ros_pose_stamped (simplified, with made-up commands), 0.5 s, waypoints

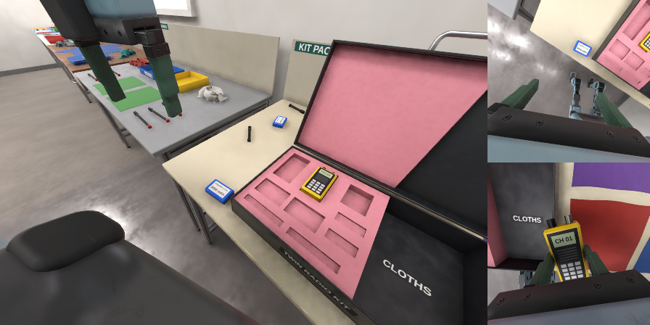R 349 -362 145, 0 0 -100, -1 -100 0, 55. L 366 276 321, 0 0 -100, 0 -100 0, 110. Base. Head 25 44. Camera 210 34 425, 65 30 -70, 42 -91 0
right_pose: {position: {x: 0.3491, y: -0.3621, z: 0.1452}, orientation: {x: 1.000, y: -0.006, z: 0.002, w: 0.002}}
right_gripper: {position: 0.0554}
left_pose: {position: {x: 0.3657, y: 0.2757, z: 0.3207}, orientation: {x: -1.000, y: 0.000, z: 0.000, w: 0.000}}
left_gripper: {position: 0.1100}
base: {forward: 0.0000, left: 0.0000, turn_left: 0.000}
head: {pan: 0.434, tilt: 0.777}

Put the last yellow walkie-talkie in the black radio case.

right_pose: {position: {x: 0.3493, y: -0.3622, z: 0.1459}, orientation: {x: 1.000, y: -0.006, z: 0.002, w: 0.002}}
right_gripper: {position: 0.0454}
left_pose: {position: {x: 0.3657, y: 0.2758, z: 0.3207}, orientation: {x: -1.000, y: 0.000, z: 0.000, w: 0.000}}
base: {forward: 0.0162, left: 0.0844, turn_left: -0.108}
